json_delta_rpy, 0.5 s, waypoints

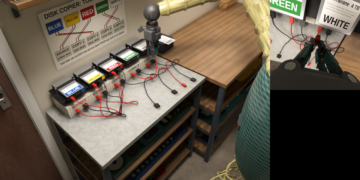R 666 -469 149, 1 1 -100, -41 -91 -1, 14. Camera 310 626 861, 31 -69 -65, -93 -35 -7

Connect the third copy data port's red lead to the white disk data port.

{"arm": {"position": {"x": 11.6, "y": -6.8, "z": -7.9}, "rotation": {"roll": -0.1, "pitch": -0.3, "yaw": 0.3}, "grip": 0.00}}
